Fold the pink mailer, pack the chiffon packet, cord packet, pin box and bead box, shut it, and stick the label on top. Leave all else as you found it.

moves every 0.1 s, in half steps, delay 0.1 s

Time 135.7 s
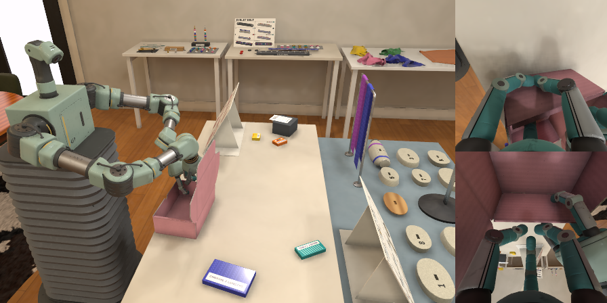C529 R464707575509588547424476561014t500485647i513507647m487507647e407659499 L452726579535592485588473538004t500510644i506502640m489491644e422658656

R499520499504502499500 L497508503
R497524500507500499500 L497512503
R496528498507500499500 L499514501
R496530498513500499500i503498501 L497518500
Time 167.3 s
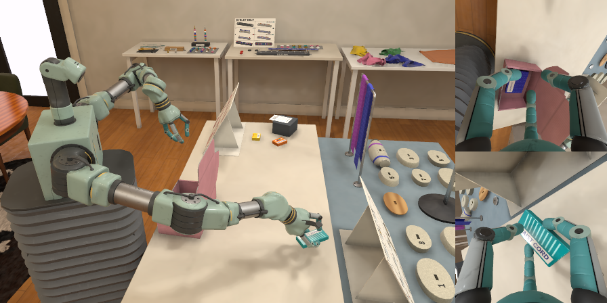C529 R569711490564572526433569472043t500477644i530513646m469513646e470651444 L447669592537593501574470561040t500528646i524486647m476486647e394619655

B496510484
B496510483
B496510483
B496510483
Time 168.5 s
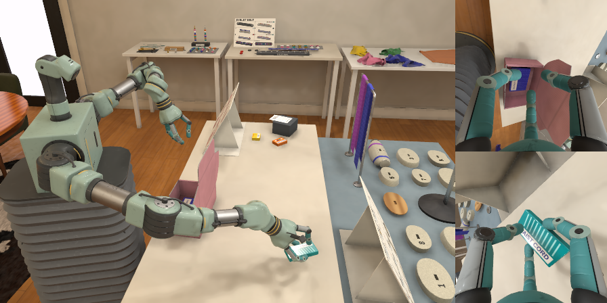C529 R557711474567572518431569481043t500477644i530513646m469513646e453651441 L448669590537593496580470551040t500528646i524486647m476486647e404619659

B499502496
B497508488
B493518471
B489529452
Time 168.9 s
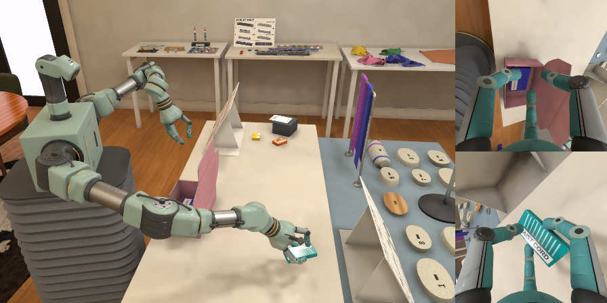C529 R556712472567572517430569482043t500477644i530513646m469513646e451651441 L449669590537593495581470550040t500528646i524486647m476486647e405619659

B487537439
B485543431
B485544430
B486540434
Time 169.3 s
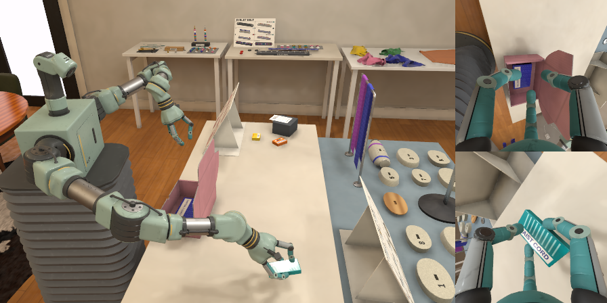C529 R538711454569572507428569493043t500477644i530513646m469513646e429651439 L450668587536593490588470537040t500528646i524486647m476486647e417619663

R499500501 B488533446
B491523461
B495512480
hold
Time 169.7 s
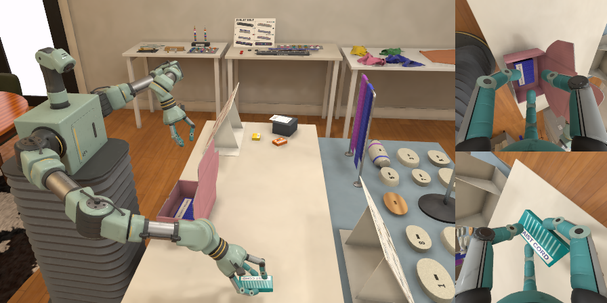C529 R517711440569572496428569504043t500477644i530513646m469513646e408651441 L451669585534593484593470523040t500528646i524486647m476486647e431619663

hold
hold
hold
hold
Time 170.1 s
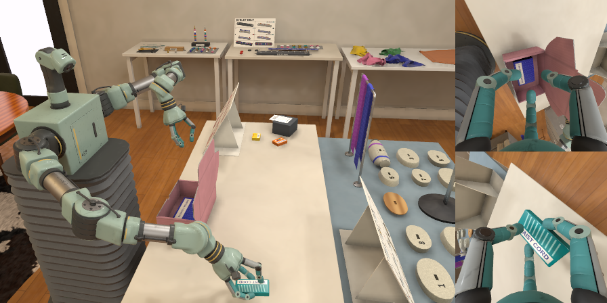C529 R516712438569572495428569505043t500477644i530513646m469513646e406651441 L451669583533593484593470522040t500528646i524486647m476486647e432619663

hold
hold
hold
hold
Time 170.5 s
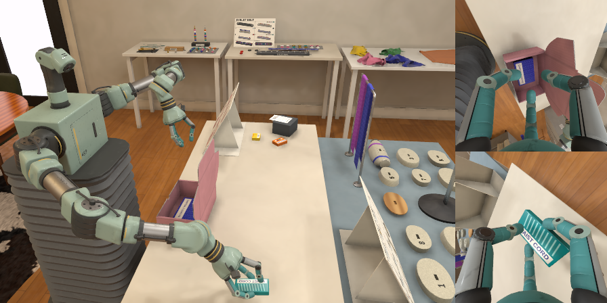C529 R516711439569572495428569505043t500477644i530513646m469513646e406651441 L451669584534593484593470522040t500528646i524486647m476486647e431619663

R463490525500500503500 L497474500
R430484551500502506500 L496450501
R400476572500502508500 L496430501
R390476578498504510500 L496428501
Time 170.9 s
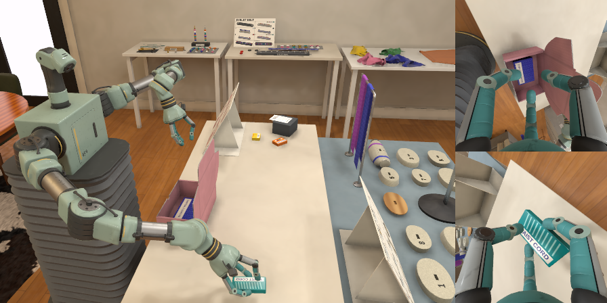C529 R512711442568573495427568505043t500477644i530513646m469513646e403648438 L451666584534593484593470522040t500528646i524486647m476486647e431617663

R389476577499504511500 L497446500
R390478576499502511500
R389480571501502510500
R388478570501502510500
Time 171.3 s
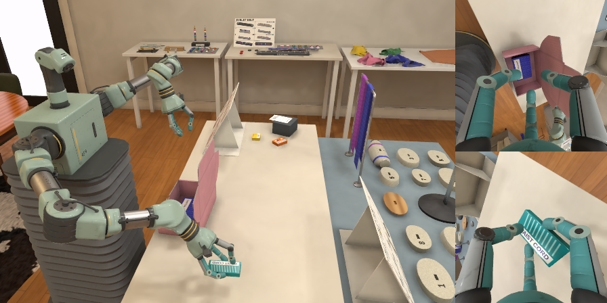C529 R493707454564576493424564506043t500477644i530513646m469513646e394643429 L451656584534593484593470522040t500528646i524486647m476486647e430612663

R385476570501502510500e471474480
R385474570501502510500
R385476570501502510500
R386476571501502510500
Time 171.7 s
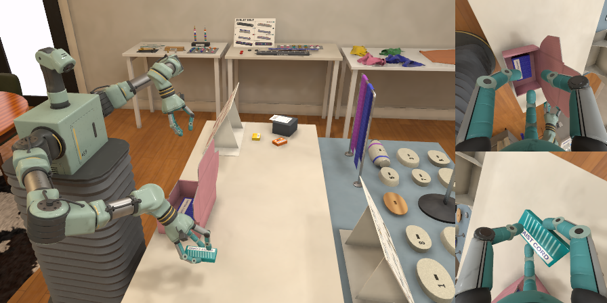C529 R474703466560580493421561507043t500477644i530513646m469513646e387639425 L451656584534593484593470522040t500528646i524486647m476486647e430612663

R390478576499502511500
R394478580499502511500e521472511
R404478590501502513500
R418478600501502513500
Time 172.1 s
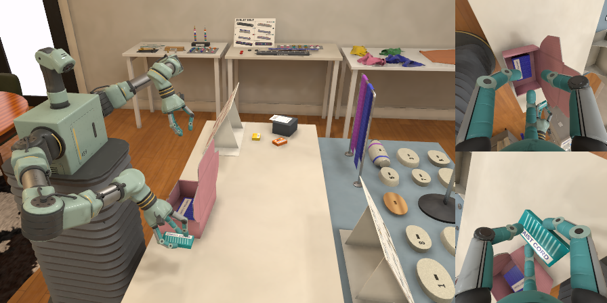C529 R455700478556583492418556508043t500477644i530513646m469513646e386636424 L451656584534593484593470522040t500528646i524486647m476486647e430612663

R448486612501504510500
R479492622498504504500
R508494628499504496500e621494615
R521498630500504492500e613496624
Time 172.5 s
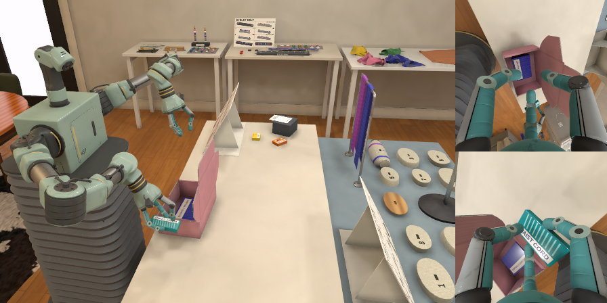C529 R444697496551586491415552510043t500477644i530513646m469513646e400632434 L451656584534593484593470522040t500528646i524486647m476486647e430612663

R528498629501504489500e603486636
R529496630501502489500e591468644
R531496629499502487500e579448655
R531498629499502487500e565442663
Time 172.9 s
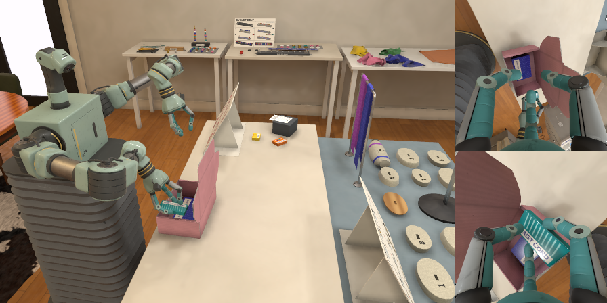C529 R449697518555583490418556512043t500477644i530513646m469513646e419629457 L451656584534593484593470522040t500528646i524486647m476486647e430612663

R530500627499502487500e549448664
R531500626499502487500e535458663
R530502625499504484500e522468661
R529504617501504480500e511480655
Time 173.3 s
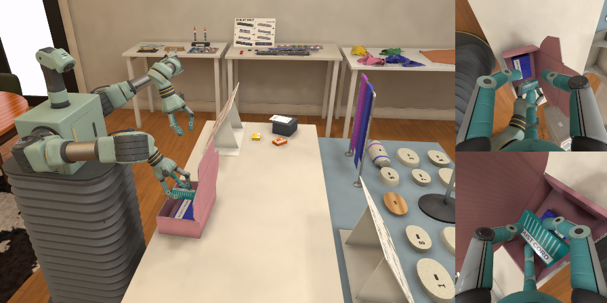C529 R455698540561578488423562512043t500477644i530513646m469513646e428620486 L451656584534593484593470522040t500528646i524486647m476486647e430612663

R519532583501504483500e507514621
R509566543
R501596510
R500604497
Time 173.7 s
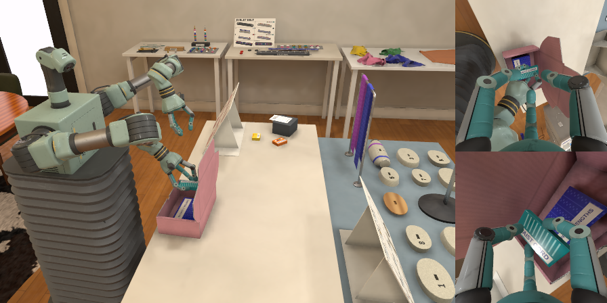C529 R459702557568572486429569514043t500477644i530513646m469513646e430620508 L451656585534593484593470522040t500528646i524486647m476486647e430612662

R497588497e506568519
R497564497i488497497m512497497e502544520
R496534501t500496501i492499498m508499498e499518520
Rt500487502i500504500m500504500e500512508
